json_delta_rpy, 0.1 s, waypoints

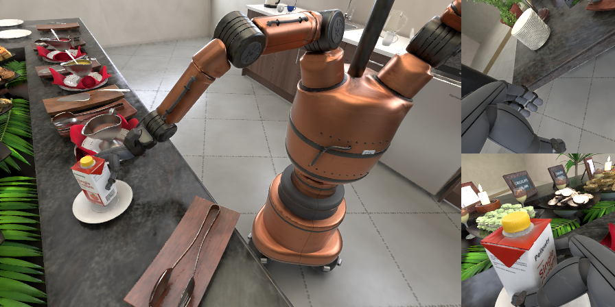R 471 -726 86, 84 -12 -53, -17 -98 -4, 51, tips 12 8 105, 18 71 106, 3 71 105, -11 71 102. L 491 107 289, -1 0 -100, -91 42 1, 53, tips 13 -6 104, 17 -72 105, 4 -72 105, -11 -73 102. Camera 860 -376 564, -76 -3 -65, -10 99 6

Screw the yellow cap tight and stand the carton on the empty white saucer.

{"right": {"position": {"x": -1.0, "y": 0.6, "z": -7.5}, "rotation": {"roll": -0.2, "pitch": 0.0, "yaw": -0.1}, "grip": 0.45, "thumb": {"thumb_x": 1.8, "thumb_y": 11.0, "thumb_z": -0.9}, "index": {"index_x": 0.2, "index_y": -6.7, "index_z": -0.1}, "middle": {"middle_x": 0.1, "middle_y": -3.3, "middle_z": -0.2}, "ring": {"ring_x": -0.1, "ring_y": -1.2, "ring_z": -0.1}}, "left": {"position": {"x": -0.3, "y": 0.8, "z": -0.1}, "grip": 0.67, "thumb": {"thumb_x": 0.5, "thumb_y": 0.2, "thumb_z": 0.1}, "index": {"index_x": 0.0, "index_y": -1.7, "index_z": -0.2}, "middle": {"middle_x": 0.1, "middle_y": -0.5, "middle_z": -0.1}, "ring": {"ring_x": 0.0, "ring_y": -0.1, "ring_z": 0.0}}}
